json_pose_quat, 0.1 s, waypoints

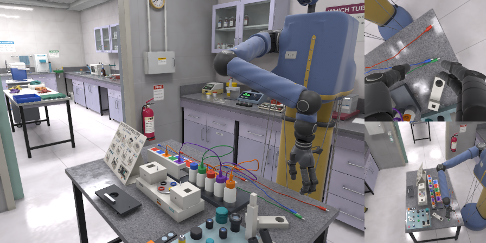R 634 215 153, -18 -2 -98, 64 76 -13, 72, tips 0 -48 176, 15 47 178, -15 46 178. Base. Camera 1669 499 690, -71 -65 -27, -68 74 -1
{"arm": {"position": [0.634, 0.215, 0.153], "rotation": [0.078, -0.344, -0.935, 0.042], "gripper": 0.072, "thumb": [0.000, -0.048, 0.176], "index": [0.015, 0.047, 0.178], "middle": [-0.015, 0.046, 0.178]}, "base": [0.000, 0.000, 0.000]}

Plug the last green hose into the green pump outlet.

{"arm": {"position": [0.641, 0.223, 0.139], "rotation": [0.043, -0.282, -0.957, 0.053], "gripper": 0.070, "index": [0.015, 0.047, 0.179]}}
